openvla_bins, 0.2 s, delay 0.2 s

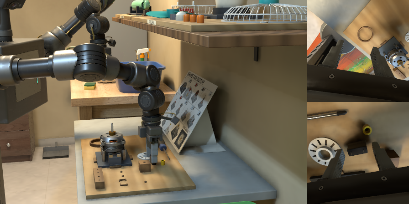R -5 194 1477, 1 97 22, 27 21 -94, 56. L -219 -105 1708, 2 97 22, 66 16 -73, 55. Base. Camera 558, -1 -97 -22

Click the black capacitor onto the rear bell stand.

128 128 128 128 128 128 51 128 128 128 128 128 128 127 128 128 128
